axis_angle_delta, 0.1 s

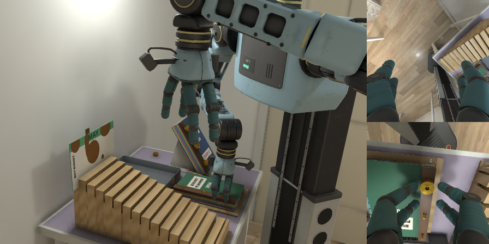R 122 -111 59, 1 0 -100, 62 78 0, 33, tips 19 -25 131, 19 25 131, -19 24 131, -19 -24 131. L 415 218 443, 0 0 -100, 0 -100 0, 112, tips 19 66 131, 19 -66 131, -19 -66 131, -19 66 131. Base. Camera 681 778 663, -39 -86 -33, -92 40 6

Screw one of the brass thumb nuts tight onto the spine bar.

right position: -0.1 -0.2 0.0; index: 0.0 0.0 0.0; middle: 0.0 0.0 0.0; ring: 0.0 0.0 0.0
left position: 0.0 0.0 0.0; rotation: 0.30 -0.95 -0.03 0.1
base: 0.0 0.0 0.0
